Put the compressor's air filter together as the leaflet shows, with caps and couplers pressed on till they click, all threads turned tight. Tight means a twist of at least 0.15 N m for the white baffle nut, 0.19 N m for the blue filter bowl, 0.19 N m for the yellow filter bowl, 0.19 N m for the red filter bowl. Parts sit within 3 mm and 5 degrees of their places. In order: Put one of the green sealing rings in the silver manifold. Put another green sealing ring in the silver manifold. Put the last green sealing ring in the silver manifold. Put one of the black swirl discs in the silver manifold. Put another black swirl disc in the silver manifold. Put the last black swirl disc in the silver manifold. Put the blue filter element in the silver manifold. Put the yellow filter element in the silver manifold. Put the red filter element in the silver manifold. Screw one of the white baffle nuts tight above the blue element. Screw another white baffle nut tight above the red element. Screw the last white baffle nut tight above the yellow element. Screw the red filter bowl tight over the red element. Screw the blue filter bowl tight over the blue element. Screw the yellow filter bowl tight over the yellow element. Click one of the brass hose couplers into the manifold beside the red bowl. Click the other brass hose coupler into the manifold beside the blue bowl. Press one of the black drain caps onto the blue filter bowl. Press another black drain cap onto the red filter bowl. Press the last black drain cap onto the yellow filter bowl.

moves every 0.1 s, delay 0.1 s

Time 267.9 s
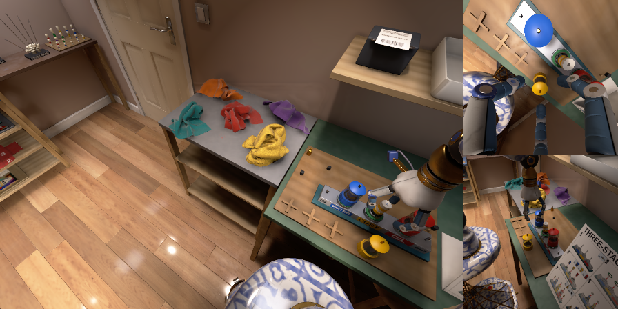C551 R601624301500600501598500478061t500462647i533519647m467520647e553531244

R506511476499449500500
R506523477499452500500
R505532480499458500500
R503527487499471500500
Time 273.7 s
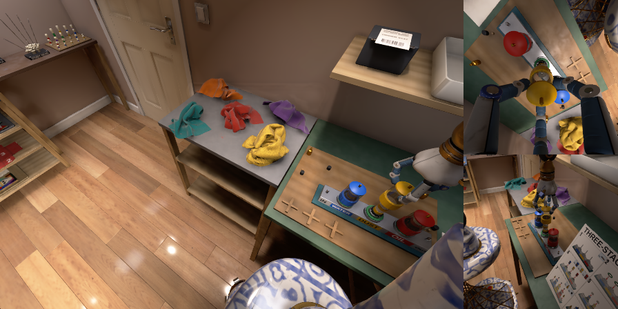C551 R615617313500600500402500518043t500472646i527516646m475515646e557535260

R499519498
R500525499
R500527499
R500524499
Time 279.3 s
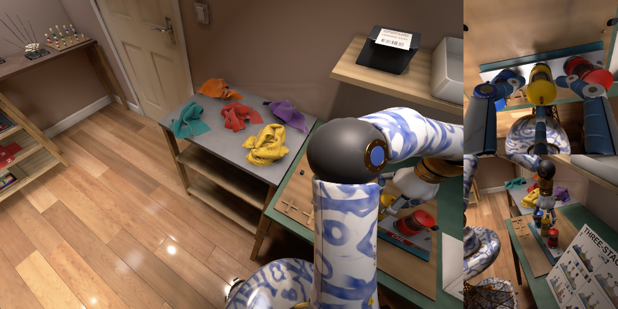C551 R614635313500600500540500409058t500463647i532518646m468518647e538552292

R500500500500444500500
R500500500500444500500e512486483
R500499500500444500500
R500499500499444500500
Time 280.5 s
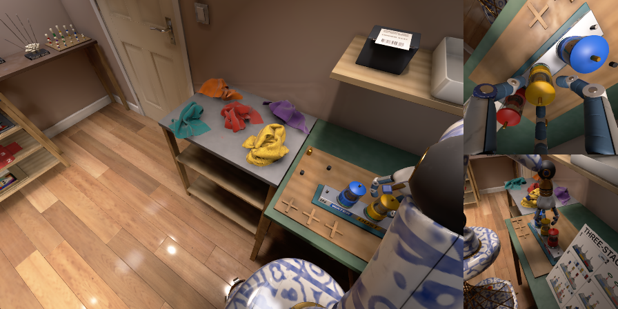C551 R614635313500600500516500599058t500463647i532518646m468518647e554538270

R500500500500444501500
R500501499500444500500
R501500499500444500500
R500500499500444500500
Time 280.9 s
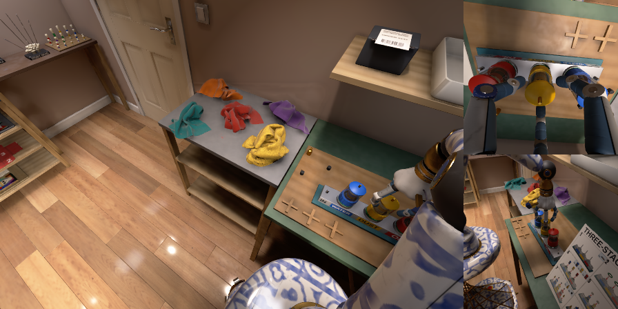C551 R614635313500600500436500577058t500463647i532518646m468518647e557537267

R500500500500444500500
R500500500500444500500e503500497
R501500500500448500500t500503500i498499500m502499500
R500500500500468500500t500506500i496498500m504498500
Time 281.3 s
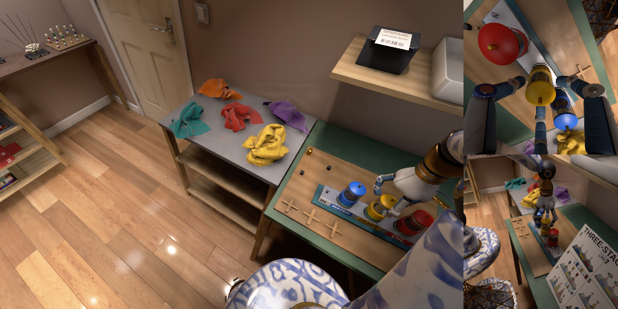C551 R614635313500600500400500502058t500463647i532518646m468518647e560537265

R500500499500489500500i496498500
Rt500505500i496498500m504498500
Rt500502500i498499500m502499500
Rt500506498i493496498m507496498
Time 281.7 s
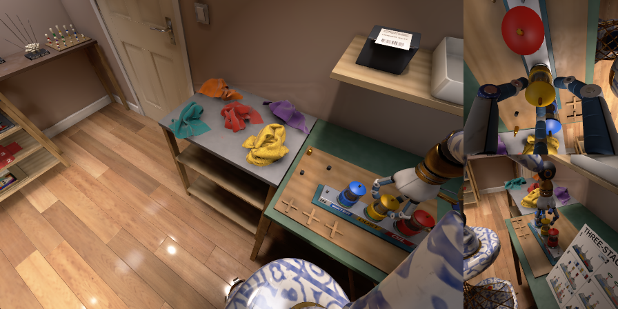C551 R614635313500600500404500473048t500469647i528516646m472516647e561537264

Rt500511496i487493495m513492495
Rt500515494i484491493m517490492
R500499500500504500500m516490493
R500499500500524500500
R499499500500545500500
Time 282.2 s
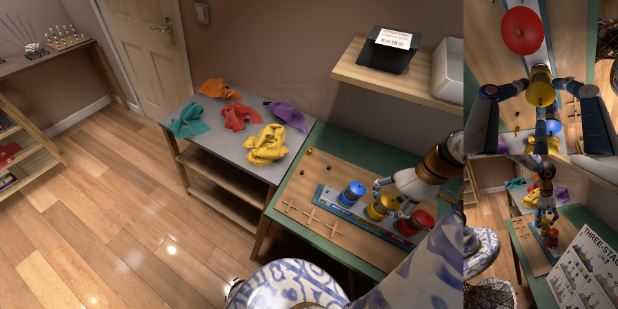C551 R614635313500600500403500476043t500471646i526514645m474515646e560537265

R499499500500554500500
R499499500500556500500
R499498501500556500500
R500498501500556500500e492502508
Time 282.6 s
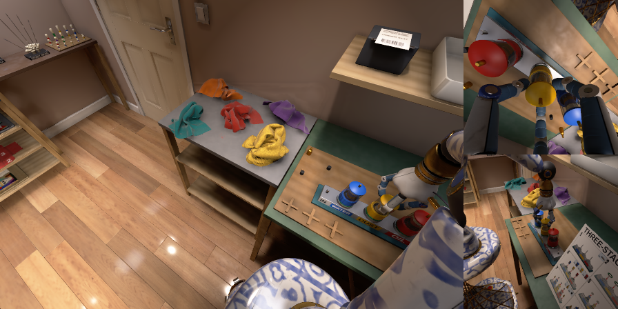C551 R614635313500600500413500549043t500471646i526514645m474515646e559537266

R500498500500556500500
R499498500500556499500
R499498500500556499500
R500498501500556500500e491503510
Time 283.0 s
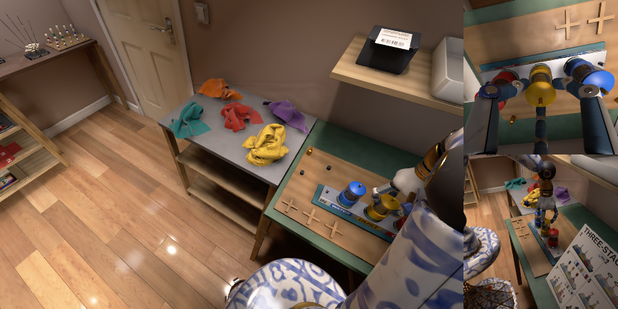C551 R614635313500600500479500598043t500471646i526514645m474515646e555538269

R500498501500556500500
R499498500500556500500
R499498500501556499500e489505510
R500498500500556499500
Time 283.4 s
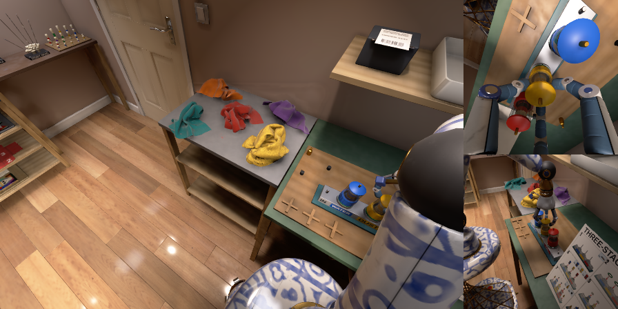C551 R614636313500600500560500580043t500471646i525514645m474515646e552540274

R500498500500556500500
R500498500501556500500e487509515
R499498500501556499500
R499498500500556499500
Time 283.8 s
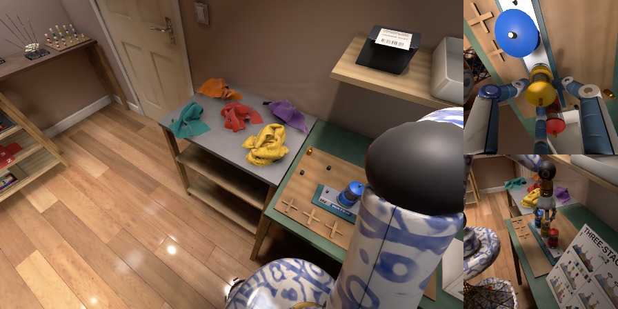C551 R614636313500600500600500507043t500471646i525514645m474515646e546543280

R500498500500556500500
R500498500500556500500e486516521
R500498500500556500500
R499498500500555499500
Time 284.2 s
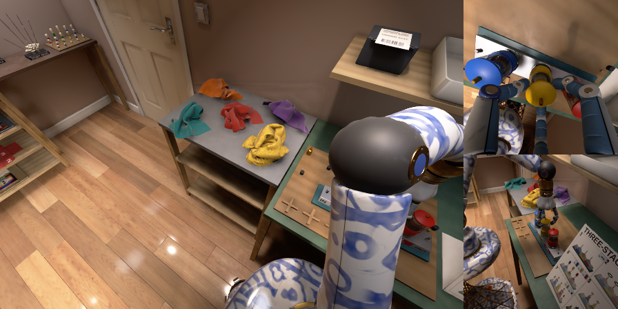C551 R614636313500600500571500429043t500471646i526515646m474516646e541549288

R499498499501555499500t500512496i484492494m515488493e488520519
R499498499501556500500
R500499499500556500500
R499499500500552500500
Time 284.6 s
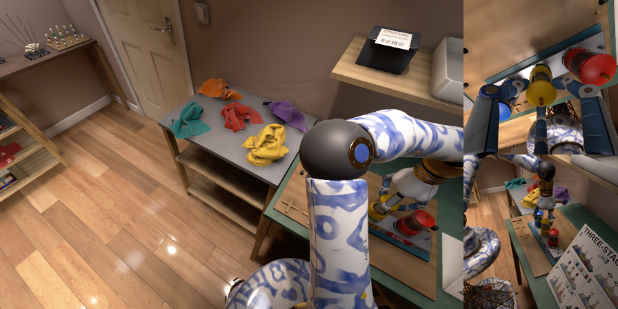C551 R614636313500600500494500400043t500471646i526515646m475516646e536558296

R499499500500532500500
R499499500500511500500
Rt500512496i484493494m513490494
R499498500500500500500
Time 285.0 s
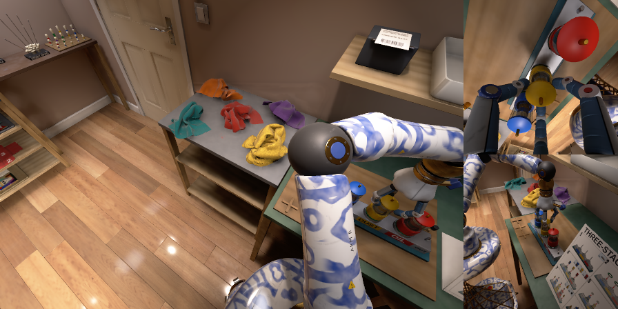C551 R614636313500600500446500416043t500471646i526514646m475515646e534563301

hold
Rt500509497i488495496m510492496
Rt500503499i496498499m503497499
Rt500499500i501500500m499500500
Rt500499500i501501500m499501500
Rt500498500i501501500m498501500
R500500499t500498500i501501500m498501500
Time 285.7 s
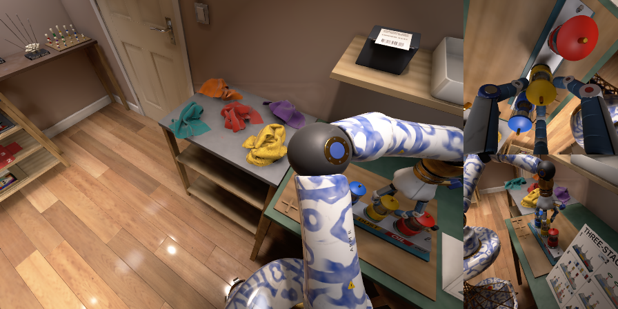C551 R613635313500600500446500416047t500469647i529515647m474516646e534563301

Rt500495500i503502500m496502500
Ri503503500m496502500
Ri502502500
Rm498501500
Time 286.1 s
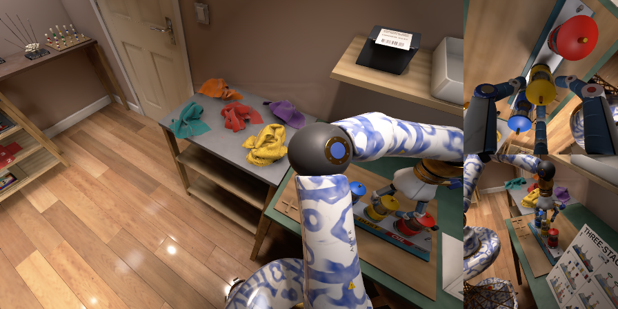C551 R613635313500600500446500416055t500464647i532518647m470518646e534563301

R500500500500496500500t500499500
R500500500500476500500e502493495
R500499500499455500500
R500499500499446501500
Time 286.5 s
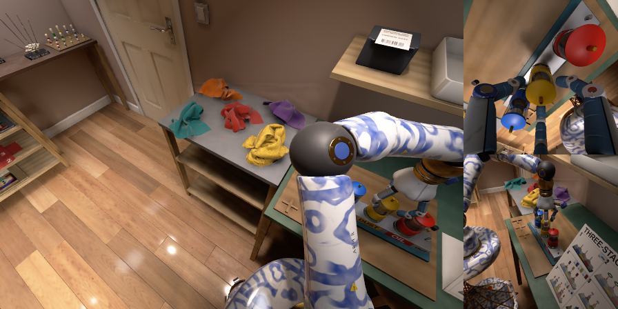C551 R613636313500600500469500405057t500463647i532518647m469519646e534562300

R500499500500444501500
R500499500500444500500
R500499500500444500500e509483481
R500500500500444500500
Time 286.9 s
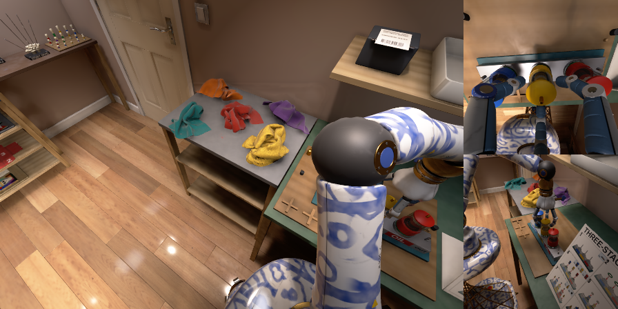C551 R613635313500600500551500414058t500463647i532518647m469519646e538552291

R500500500500445500500
R500499500499445500500
R500499500499444501500
R500500500500444501500e513489484
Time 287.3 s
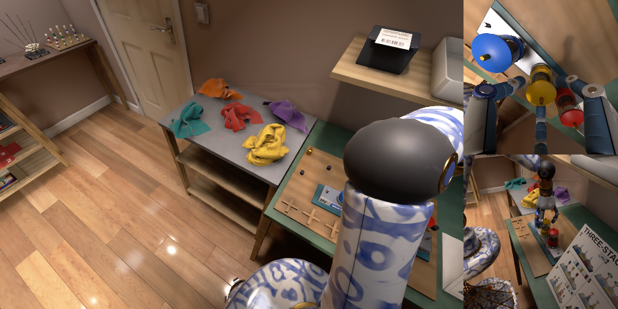C551 R614635313500600500598500482058t500463647i532518647m469519646e544545283

R500500500500445501500
R500500500500444500500
R500499500500444500500
R500499500500444500500e509495489
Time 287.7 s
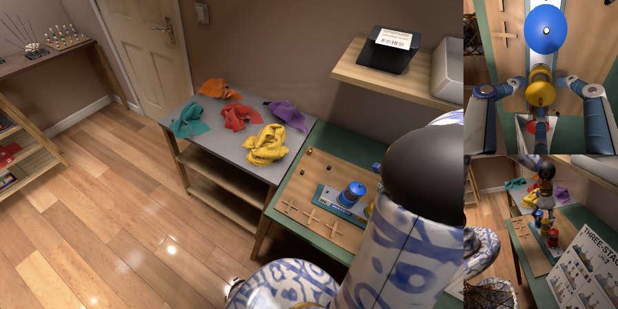C551 R614635313500600500579500562058t500463647i532518647m469519646e550541276

R500500500500444500500
R500501500499444501500
R500500499499445501500
R500500500500445500500
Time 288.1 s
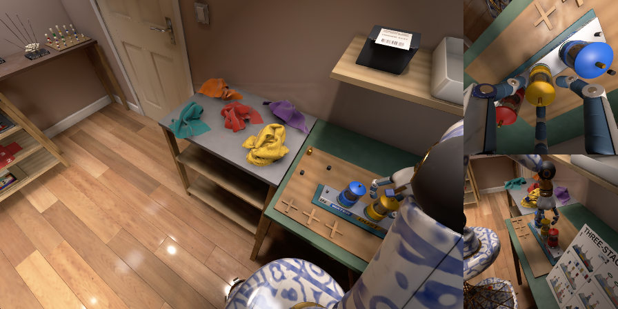C551 R614635313500600500505500600058t500463647i532518647m469519646e554538271

R500500500500444500500e506498494
R500500500500444500500
R500500500500444501500
R501500499500444501500
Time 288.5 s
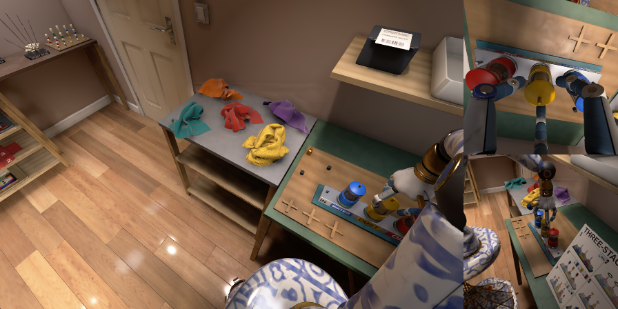C551 R614635313500600500428500569058t500463647i532518647m469519646e557537267

R501500499500444500500
R500500499500444500500e503499496
R500500499500449500500t500503500i497499500m502499500
R500500500500468500500t500505500i495498500m504497500
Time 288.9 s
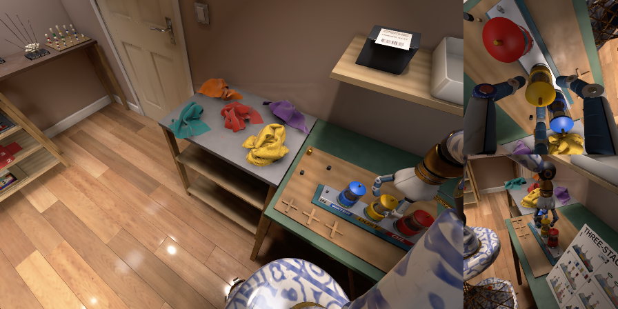C551 R614635313500600500400500492057t500463647i532518647m469519646e560537265

Rt500505500
Rt500505500i496497500m504498500
Rt500502500m502499500
Rt500506498i492495497m508495498
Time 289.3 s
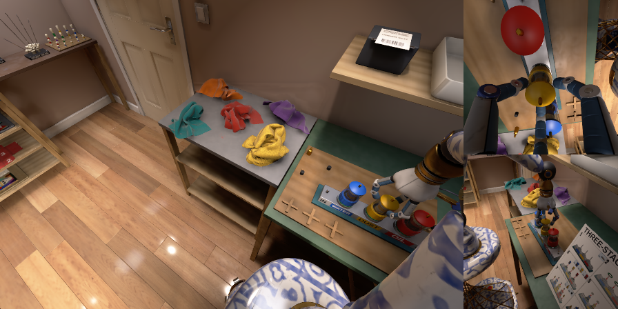C551 R614635313500600500404500473047t500469647i527516647m472516646e561537265

Rt500511496i486492494m514491495
Rt500514495i483490493m518489493
R500500500500504500500m517490493
R500499500500523500500i484491493
R500499500500544500500
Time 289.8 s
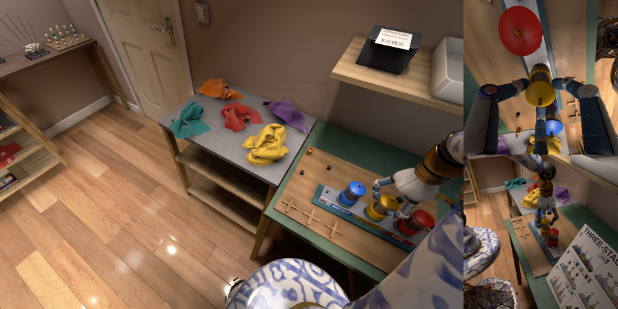C551 R614636313500600500402500481043t500470646i525514646m474515646e561537265

R500499500500554500500
R500499500500556500500i483492493
R500499500500557500500e492502508
R500499500500557499500
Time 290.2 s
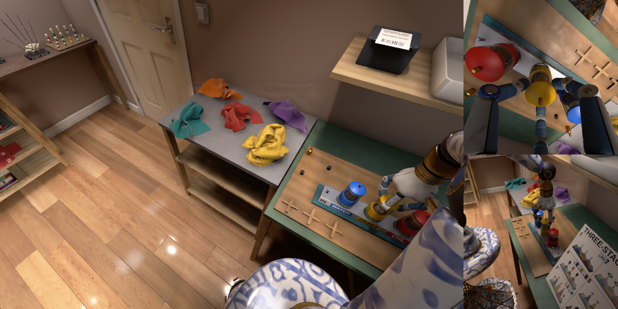C551 R614636313500600500418500558043t500470646i525514646m474515646e559537266

R499499501500556499500
R500499500500556500500
R500499500500556500500
R500498500500556500500e491503510
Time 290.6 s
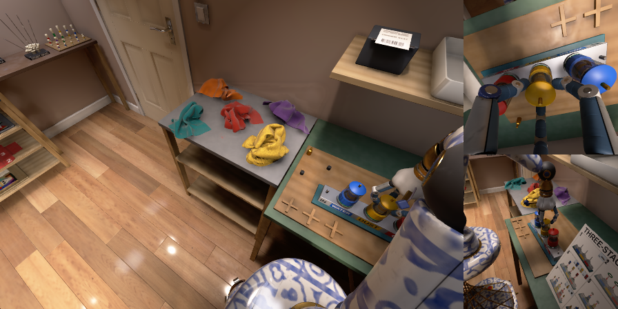C551 R614636313500600500490500600043t500470646i525514646m474515646e556538269

R500498500500556500500
R500499500500556500500
R499498500501556499500i484493494m515490493
R499498500500556499500e487506512
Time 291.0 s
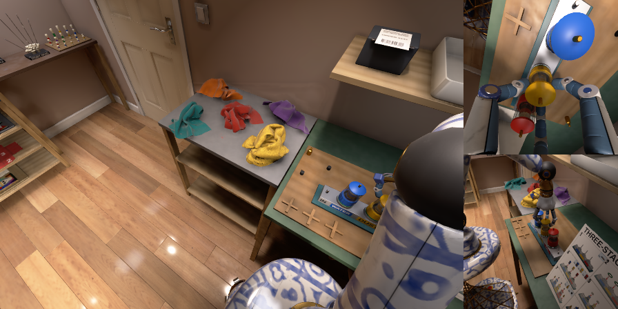C551 R614636313500600500568500573043t500471646i525514646m474515646e552540274

R499498500500556500500
R500498500500556500500
R500498500501556500500t500511496i485492494e486511517
R499499500500555499500t500510496i486492494
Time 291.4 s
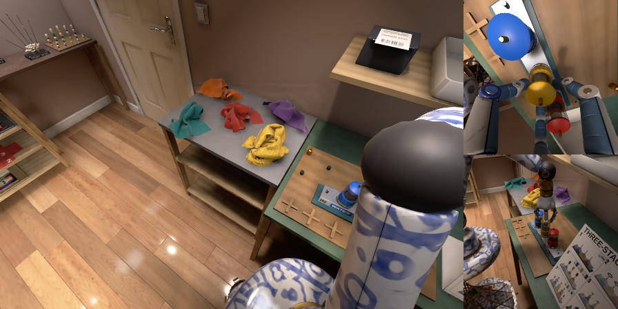C551 R614636313500600500600500496043t500471646i525515646m474515646e547543280

R499499499500555499500
R500498499500556500500m515490493
R499498500500556500500i485492493e487518521
R499499500500556499500t500512496i483492493m516489493
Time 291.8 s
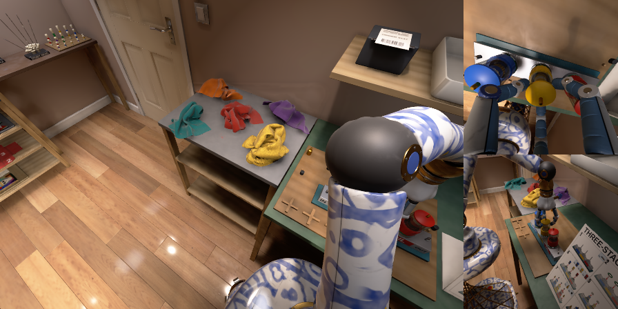C551 R614636313500600500563500422043t500471646i526514646m474516646e541549288

R499499500501556499500
R499499499501556500500i482492493
R500499499500556500500m515487493e492523520
R500499500500553500500i480495493m512486493
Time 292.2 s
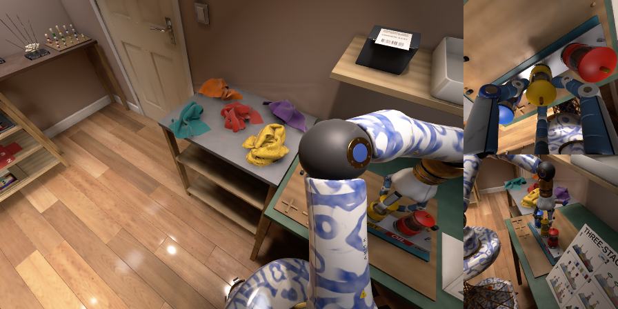C551 R613636313500600500483500401043t500471646i528512646m477517646e536557296

R500499500500533500500t500511496i480498493m510486494
R500499500500512500500i480501494m506482494
Rt500509497i481505495m504480495
Rt500508497i482506495m503480495
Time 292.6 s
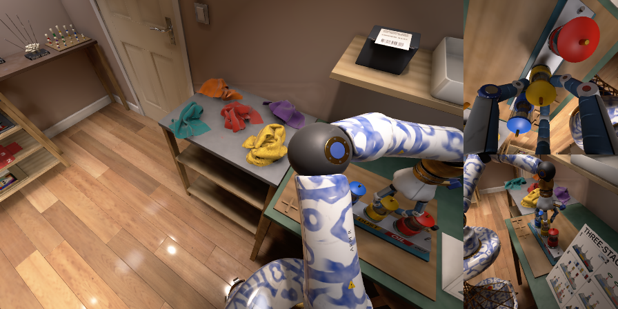C551 R614636313500600500447500415043t500471646i528509646m479521645e534563301

Rt500506498i488501497m505488497
R499499500t500502499i496500499m501495499
Rt500500499i501498500m500501500
Rt500499500i501499500m499501500
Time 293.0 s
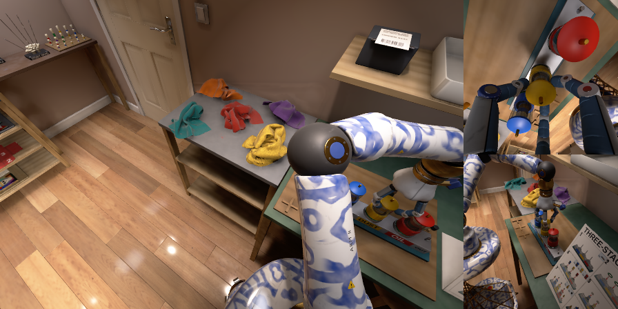C551 R613636313500600500447500415045t500470646i529510646m479521646e534563301

Rt500499500i501500500m498501500
Rt500498500i501501500m498501500
Rt500495500i504504500m495501500
Ri503506500m493499501
Ri501506500m493497501
hold
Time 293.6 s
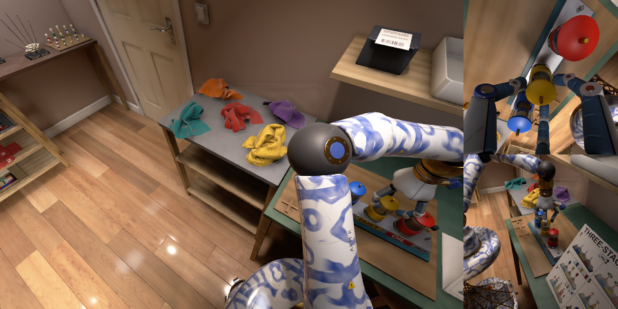C551 R613636313500600500446500416054t500465646i533513647m474522646e534563301

Ri499503500m497498500
hold
hold
R501491500500504503500
R503483502499508506500t500502501i497499500m502498500
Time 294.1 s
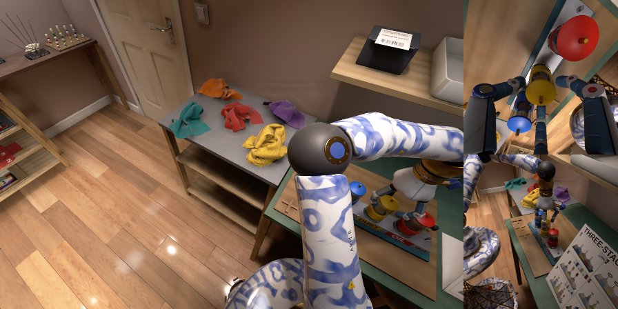C551 R613636313500600500446500416057t500464646i532518647m468519646e534563301

R510484506501509506500t500507500i493496500m507495500
R517489511503508504500t500511500i490494500m510494500
R526496514505504501500t500512500i490494500m510494500
R533504515506499499500t500511500i490494500m510494500e530508506
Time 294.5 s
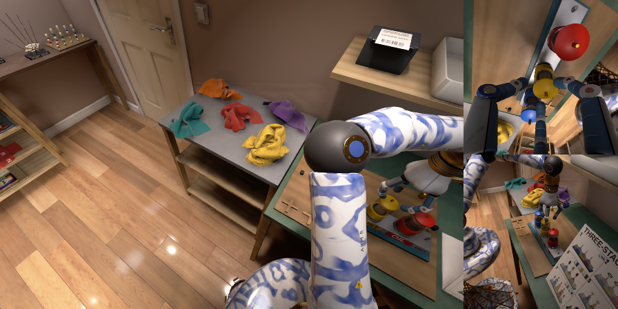C551 R617629316493600502437497423045t500470646i526515647m474515647e542562301

R540512515507493496500t500503499i495497498m505497498e532511507
R545518515507488493500t500501500i498499500m501499500
R548522514507485491500t500501500i498499500m501499500
R551525514507484489500t500507498i493496497m507496497
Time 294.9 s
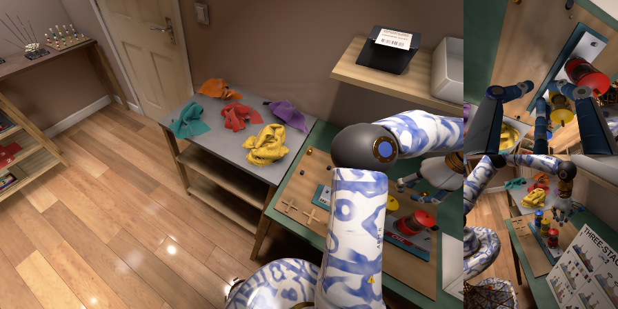C551 R634634323497599510444507418027t500478646i518510646m482510646e556567304

R551526514507483488500t500501500i499499500m501500500
R549524514507482488500t500501499i498499499m502499499e531518501
R545521512505482488500t500504498i493496497m506497497
R541517511504484489500t500500501i500500501m500500501
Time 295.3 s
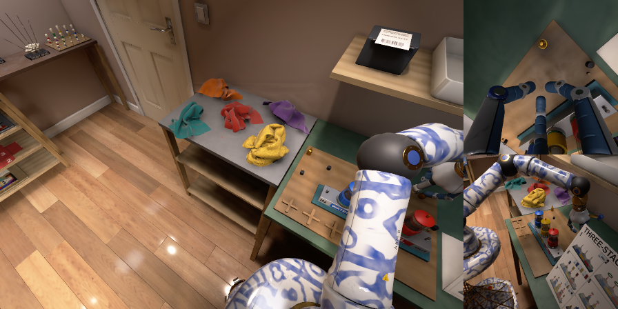C551 R656644330508598520468522408020t500481646i515509645m484509645e572574305

R534510510502488492500t500504499i495497498m504497498
R527505508500492494500t500507497i491495495m509495496
R514502504t500498501i504503502m497502502
R504500501
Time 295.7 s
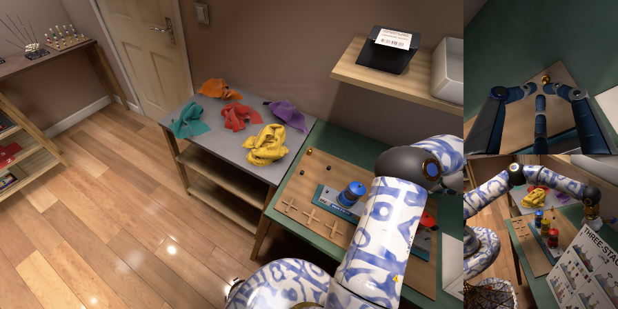C551 R672649334515596524489526404009t500486644i509505643m490506643e583581303

hold
hold
R500500500500499500500
Ri501500500
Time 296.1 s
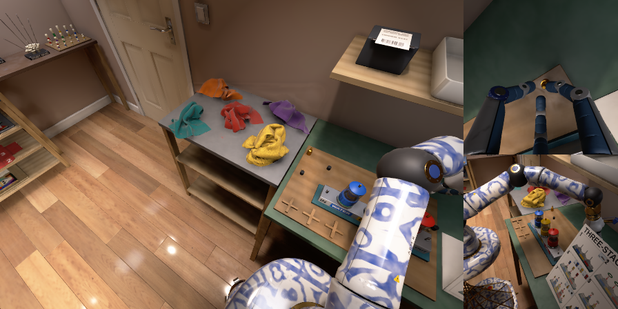C551 R673649335516596524490526404021t500481646i516509646m484509646e584581303

hold
hold
R500501500
R501503500498500501500
R501507500495500503500
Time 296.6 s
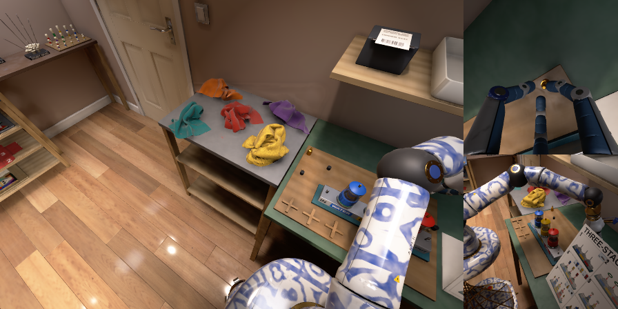C551 R673649335516596524490526404022t500481646i517509646m484509646e584581303

R500510500493500505500
R500511501490500507500
R501511501488500509500
R501510501489500508500
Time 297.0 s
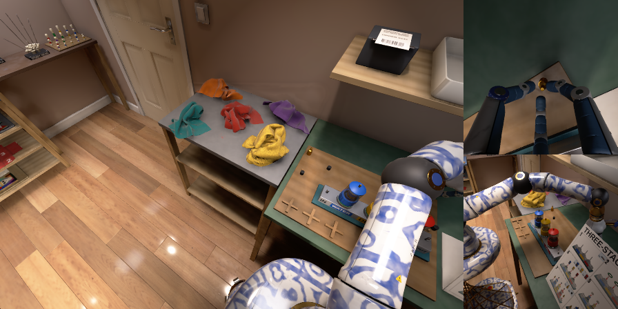C551 R673654335508599511489512401022t500481646i517509646m484509646e590588303

R500508500492500506500
R500505500496500503500
R500503500
R500501500500500501500
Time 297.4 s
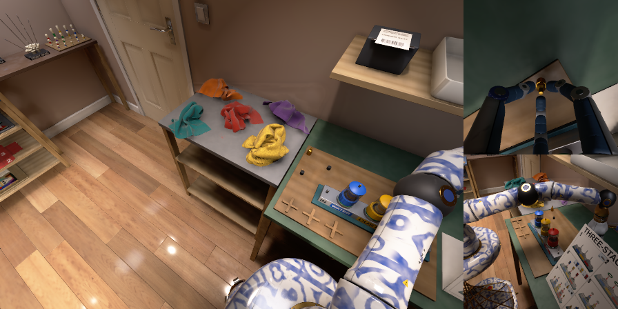C551 R673657334501600500488500401022t500481646i517509646m484509646e600596298

hold
hold
Rt500502500i498499500m502499500
Rt500504500i496498500m504498500
Rt500504500
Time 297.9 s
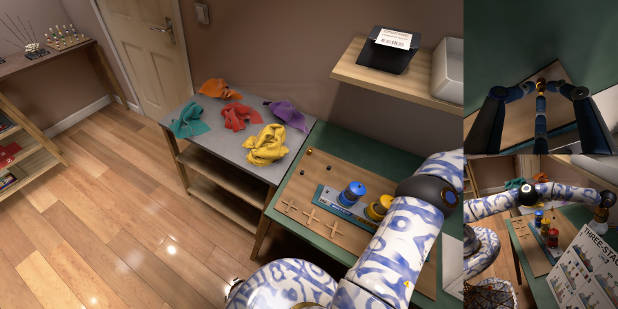C551 R673657334500600500488500401020t500482646i516509646m485509646e601597298

Rt500504500i496498500m504497500
Rt500504500i496498500m504497500
Rt500504500i496498500m504497500
Rt500501500i499499499m501499499
